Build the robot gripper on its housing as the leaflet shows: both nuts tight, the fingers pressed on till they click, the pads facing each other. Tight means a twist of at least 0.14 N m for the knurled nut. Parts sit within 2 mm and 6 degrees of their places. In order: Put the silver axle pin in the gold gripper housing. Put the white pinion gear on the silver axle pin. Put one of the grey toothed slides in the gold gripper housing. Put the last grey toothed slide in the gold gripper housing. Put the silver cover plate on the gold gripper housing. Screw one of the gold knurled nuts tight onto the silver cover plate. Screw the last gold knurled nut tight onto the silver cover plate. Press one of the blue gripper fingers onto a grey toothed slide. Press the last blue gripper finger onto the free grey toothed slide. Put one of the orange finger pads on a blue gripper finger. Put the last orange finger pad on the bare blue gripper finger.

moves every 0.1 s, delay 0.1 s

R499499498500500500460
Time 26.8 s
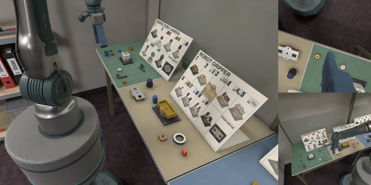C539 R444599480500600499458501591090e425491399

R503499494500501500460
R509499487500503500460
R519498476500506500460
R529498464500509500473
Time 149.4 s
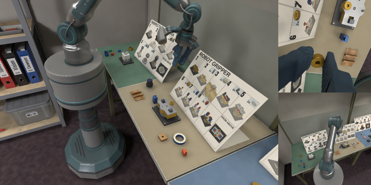C539 R541620456482598500408483466020e471515481

R477530455502493505500
R477530455502492504500
R477531456503492503500
R478531457503492503500
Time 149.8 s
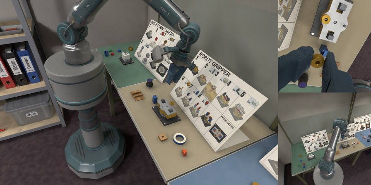C539 R531635434474597502414478454020e475524467

R479529460503493503500
R482526466502493502500
R488521478501495501500
R494516490
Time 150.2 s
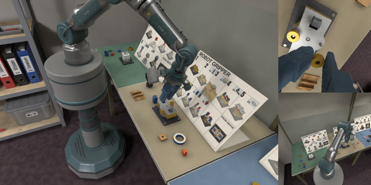C539 R524647420470595504420478445020e476531458

R498509498
hold
hold
hold
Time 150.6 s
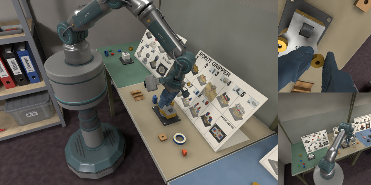C539 R523652417470595504421477443020e477534456

R499500504500499500500
R499501506501498500500
R499504506501498500500
R499506503
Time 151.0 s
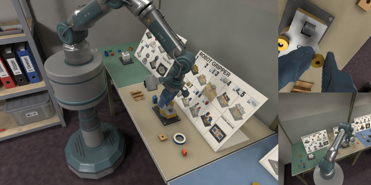C539 R523652418470595504422477442020e477534457

R499505501
R499503501
R498503501
R498504501
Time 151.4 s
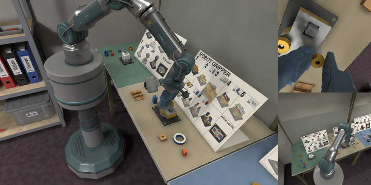C539 R523655419470595504422478441020e478535456

hold
hold
hold
R498500501500511500500
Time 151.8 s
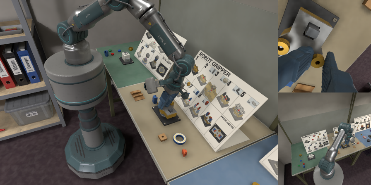C539 R523656419470595504422478441020e479536456

R497500502500524500500
R496500503500536500500
R496500504499544500500
R497500505499550500500
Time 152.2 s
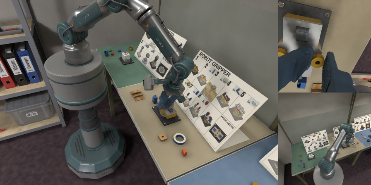C539 R522656420473595515406477475020e477537454

R498500505500552500500
R499500506500555500500
R501499506500557500500
R502499505500558500500
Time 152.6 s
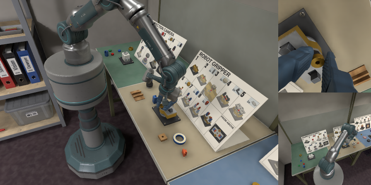C539 R522656423494595529420478556020e470532449

R503499504501558500500
R504499503500558500500
R505499502500558500500
R505499501500556500500
